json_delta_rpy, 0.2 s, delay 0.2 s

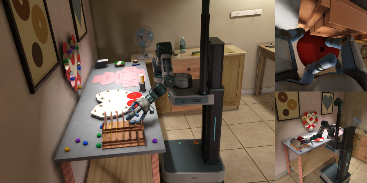R 436 440 63, 76 42 -50, -8 82 56, 113, tips 0 -66 158, 29 0 157, 0 66 158, 24 0 98. Base. Camera 240 1659 793, 9 -91 -41, -99 -6 -9

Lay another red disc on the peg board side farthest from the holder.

{"arm": {"position": {"x": -1.1, "y": -1.5, "z": 19.4}, "rotation": {"roll": 0.4, "pitch": 0.4, "yaw": -0.3}, "grip": 0.61}}
